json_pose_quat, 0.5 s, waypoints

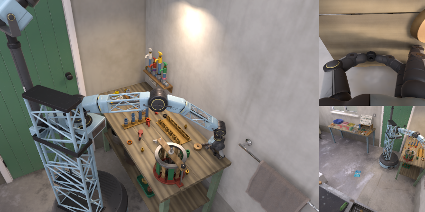R 458 -853 9, 14 -6 -99, 63 77 4, 21, tips 0 -25 158, 30 113 167, 0 19 159, -30 113 166. Base. Camera -801 -874 1291, 75 29 -59, 39 -92 5
{"arm": {"position": [0.458, -0.853, 0.009], "rotation": [0.075, 0.337, 0.938, -0.005], "gripper": 0.021, "thumb": [0.000, -0.025, 0.158], "index": [0.030, 0.113, 0.167], "middle": [0.000, 0.019, 0.159], "ring": [-0.030, 0.113, 0.166]}, "base": [0.000, 0.000, 0.000]}

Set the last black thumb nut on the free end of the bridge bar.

{"arm": {"position": [0.446, -0.835, 0.070], "rotation": [0.076, 0.333, 0.940, -0.006], "gripper": 0.006, "thumb": [0.000, -0.017, 0.154], "index": [0.030, 0.109, 0.170], "middle": [0.000, 0.007, 0.153], "ring": [-0.030, 0.099, 0.175]}}
